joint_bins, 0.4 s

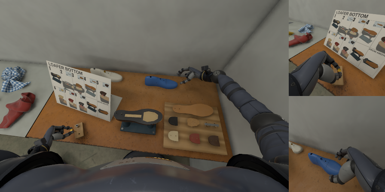R joints 36 39 -45 60 106 -39 -10, 628 -237 126, -4 70 -71, 100 6 0, 60, tips 15 9 124, 24 85 126, 7 85 125, -10 40 66, -21 39 60. L joints -49 14 33 115 70 -33 8, 278 405 103, 41 -49 -77, -77 -64 0, 3, tips 15 -32 124, 16 -55 126, 6 -45 62, -10 -42 56, -22 -42 50. Torso joints 810. Base. Camera 117 1 745, 51 1 -86, 1 -100 0

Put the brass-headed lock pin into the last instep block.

128 128 128 128 128 128 128 161 128 128 128 128 128 128 128 128 128 128 128 128 128 128 128 138 152 156 158 107 88 190 0 129 127 128 128 128 128 128 128 128 128 128 128 128 128 128 128 128 128 128
